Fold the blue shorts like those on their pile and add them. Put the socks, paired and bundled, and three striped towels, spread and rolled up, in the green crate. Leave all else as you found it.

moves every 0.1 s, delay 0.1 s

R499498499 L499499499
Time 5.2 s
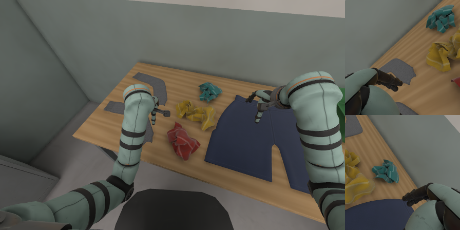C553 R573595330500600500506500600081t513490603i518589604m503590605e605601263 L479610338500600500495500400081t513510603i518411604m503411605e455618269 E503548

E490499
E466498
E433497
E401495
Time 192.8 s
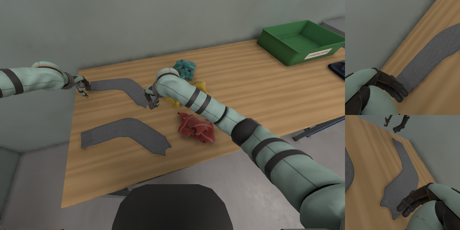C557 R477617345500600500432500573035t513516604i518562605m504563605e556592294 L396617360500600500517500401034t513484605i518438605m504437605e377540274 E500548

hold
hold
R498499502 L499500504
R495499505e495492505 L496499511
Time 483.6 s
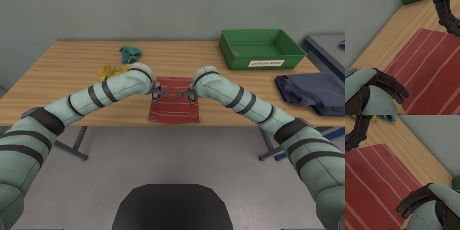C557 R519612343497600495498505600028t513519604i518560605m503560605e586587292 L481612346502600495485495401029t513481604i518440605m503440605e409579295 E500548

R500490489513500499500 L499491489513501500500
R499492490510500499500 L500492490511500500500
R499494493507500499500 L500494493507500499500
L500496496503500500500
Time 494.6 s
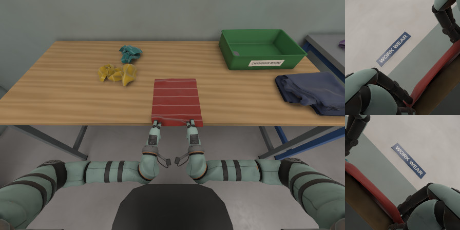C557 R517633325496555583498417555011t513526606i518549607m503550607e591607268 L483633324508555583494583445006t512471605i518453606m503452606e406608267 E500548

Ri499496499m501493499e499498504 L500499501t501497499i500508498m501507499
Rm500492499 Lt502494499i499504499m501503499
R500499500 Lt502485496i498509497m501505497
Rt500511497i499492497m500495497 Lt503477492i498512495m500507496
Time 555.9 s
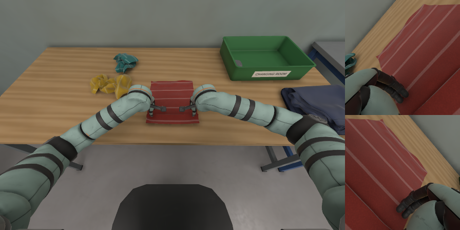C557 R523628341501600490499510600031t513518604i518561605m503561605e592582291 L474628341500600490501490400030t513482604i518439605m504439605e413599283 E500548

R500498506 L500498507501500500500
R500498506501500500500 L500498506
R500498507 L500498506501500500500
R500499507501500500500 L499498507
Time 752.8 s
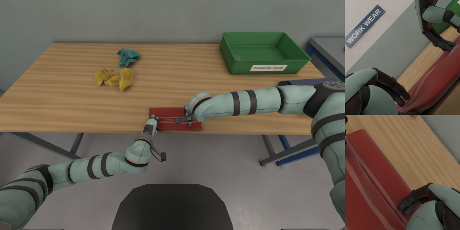C557 R516628329501599486487514598041t513513605i518566605m504566605e590561301 L480627322507584554488555417020t513477605i517445605m504446605e401607263 E500548

L500501497t500495500i500504500m500505500
L500501497t500495500i500505500m500505500
L500500497t500495500i500505500m500505500
L500500497t500495500i500505500m500506500
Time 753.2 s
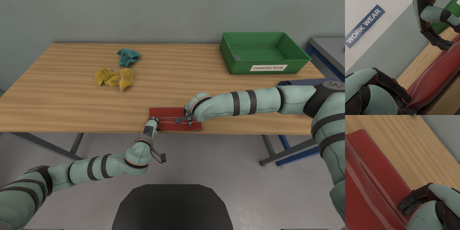C557 R516628329501599486487514598041t513513605i518566605m504566605e590561301 L480628321507584554488555417009t513472605i517450605m504452606e401607262 E500548

Lt500494500i500505500m500506500
Lt500494499i500505500m500506499
Lt500493500i500506500m500507499
Lt500495499i500507499
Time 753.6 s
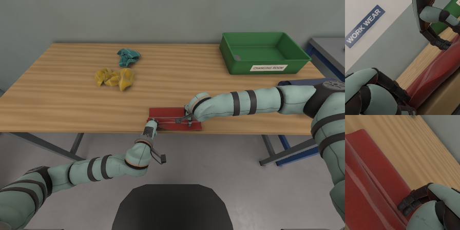C557 R516628329501599486487514598041t513513605i518566605m504566605e590561301 L480628321507584554488555417003t513470605i517454606m503455607e401608262 E500548

Lt500496499i500507498m500503498
Lt500490497i500506498m500506497
Lt501483495i499508497m501507496
Lt502477493i499511496m501509496
Lt502477492i498513495
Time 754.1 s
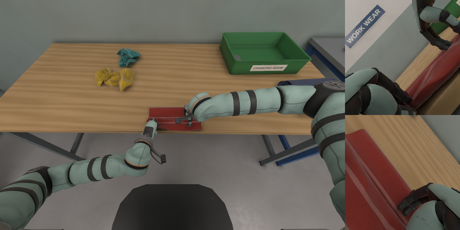C557 R516628329501599486487514598041t513513605i518566605m504566605e590561301 L480628321507584554488555417002t513470606i518456606m503457607e401608262 E500548

L500499499
Lt501477492m501510495
Li501513495
Lm500510495
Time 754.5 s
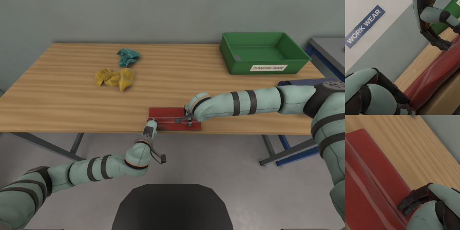C557 R516628329501599486487514598041t513513605i518566605m504566605e590561301 L480628321507584554488555417000t512469606i514456606m504456607e401608262 E500548

hold
hold
hold
R500494500501500500500t500499500i500502500m500501500 L499499499499501500500
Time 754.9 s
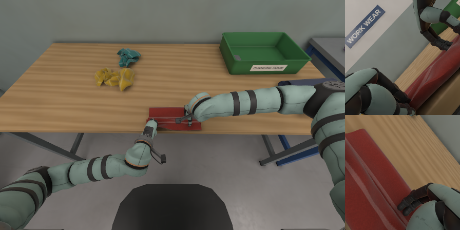C557 R516628329501599486487514598041t513513605i518566605m504566605e590561301 L480628321507584554488555417000t512469606i516455606m502457607e401608262 E500548

R499489501503500500500t500496500i500504500m500504500
R499485501505499500500
R499483499506499500500
R498486495510499501500 L500499498
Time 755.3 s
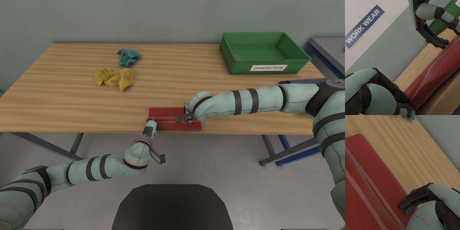C557 R516625330501600490486510599046t513510605i518569605m504569605e591559301 L480628321508584554488554417000t512469606i516455606m502457607e400607262 E500548

R497490491514499502500 L500499497
R497494486515498503500 L500498497
R497497481514498503500 L500497497
R497498479514498502500 L500497496
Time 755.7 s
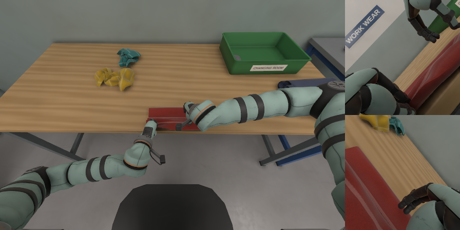C557 R515620327499600509484491598048t512509605i518569605m504570605e592561300 L480628320508584554488554417000t512469606i516455606m502457607e400607261 E500548

R496498479514498502500 L500497496
R495499481515498503500e496522495 L500497496
R495502484516498503500e495522495 L500497495
R495508488514498502500 L500497494
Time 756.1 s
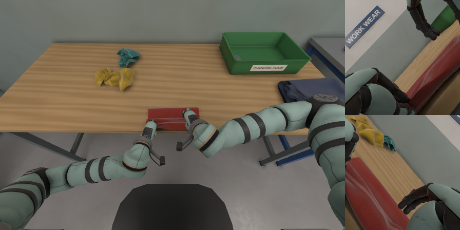C557 R513620319494595530482469593048t512509605i518569605m504570605e592570297 L480627319508584554488554417000t512469606i516455606m502457607e400608261 E500548

R495514491512498502500 L500497495
R496517494510498502500 L500497495
R497517495509499502500 L500497496
R498514497506499502500 L500497497
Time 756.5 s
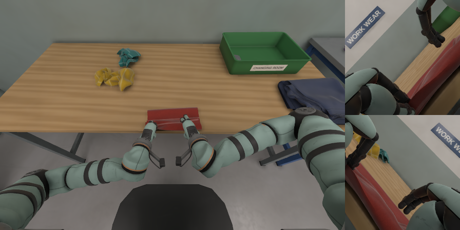C557 R511624316490588546481453586048t512509605i518569605m504570605e590579294 L480626317508584554488554417000t512469606i516455606m502457607e400608259 E500548

R499509498504499501500e496503500 L500498497
R499504498
hold
hold
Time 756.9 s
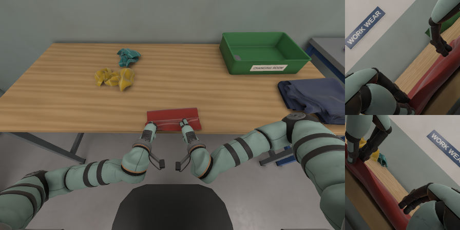C557 R510630315488584553481445582048t512509605i518569605m504570605e588583293 L480626316508584554488554417000t512469606i516455606m502457607e400608259 E500548

hold
R499498500 L500498497
R498499501 L500498495
R498499501500499501500 L500498494
R497499501500498501500 L501499493500499499500e500501499
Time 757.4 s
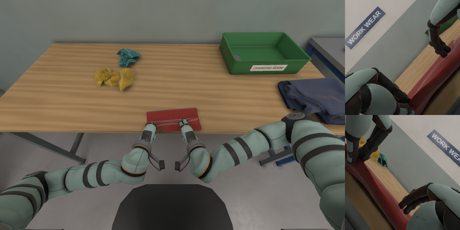C557 R510630316488584553481446582048t512509605i518569605m504570605e588583293 L480626315508584554488554417000t512469606i516455606m502457607e400609258 E500548

R496499502 L501499492
R496498502500499500500 L501498492
R497498500500499500500 L500498493
R498499500 L500499495
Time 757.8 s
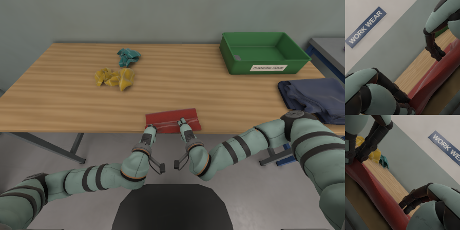C557 R508630317486584553479446581048t512509605i518569605m504570605e587582295 L480626312508584554489554417000t512469606i516455606m502457607e400610257 E500548

hold
hold
hold
R500498503500499500500
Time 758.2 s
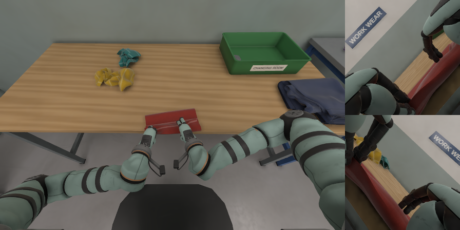C557 R507630317486584553479446581048t512509605i518569605m504570605e586582295 L480626311508584554489554417000t512469606i516455606m502457607e400610256 E500548

R500498507 L501498498
R501495507
R501492504501500500500 L500499500500500501500
R501491502 L500499501
